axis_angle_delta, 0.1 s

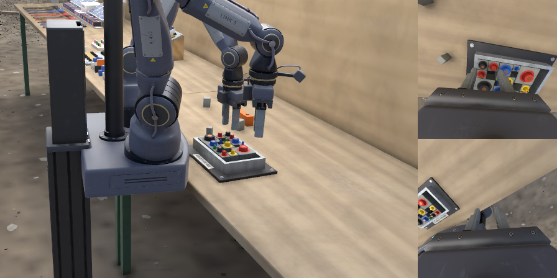R 290 -322 1082, 0 0 -100, -30 -95 0, 33. L 361 105 946, 0 0 -100, 25 -97 0, 47. Base. Camera -195 -1515 1534, 27 90 -35, 96 -27 5

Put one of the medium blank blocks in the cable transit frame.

right position: 0.0 0.0 0.0
left position: 2.6 4.8 0.1; rotation: 0.01 0.01 1.00 4.5
